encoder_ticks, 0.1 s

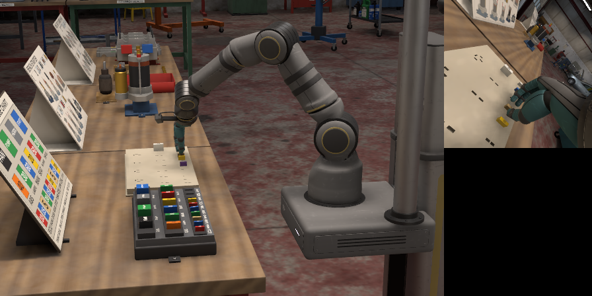R joints 18 27 -20 101 -42 36 86, 415 -348 24, 0 -5 -100, 1 -100 5, 14, tips 13 26 104, 20 52 105, 5 53 105. Torso joints 444. Base. Camera 534 1672 628, -11 -95 -29, -99 12 -1
2252,2356,1825,3199,1573,2462,3027,14,13,26,104,20,52,105,5,53,105,444,0,0,2048

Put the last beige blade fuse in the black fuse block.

2248,2364,1821,3204,1566,2451,3041,14,13,26,104,20,52,105,5,53,105,444,0,0,2048
